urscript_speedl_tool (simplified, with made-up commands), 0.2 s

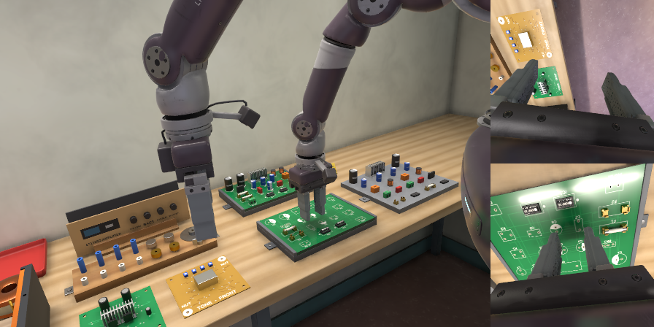R 118 435 743, 0 100 0, -88 0 -47, 35. L -90 247 451, 0 100 0, 15 0 -99, 94. Base. Camera 482, -4 36 93, 99 11 0

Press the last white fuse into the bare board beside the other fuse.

right: speedl(in_tool([0.025, -0.228, -0.003, 0.00, 0.00, 0.00]), a=5)
right: rq_move(161)
left: speedl(in_tool([0.001, -0.002, 0.000, 0.00, 0.00, 0.00]), a=5)
left: rq_move(0)
set_base([0.000, 0.000, 0.00])
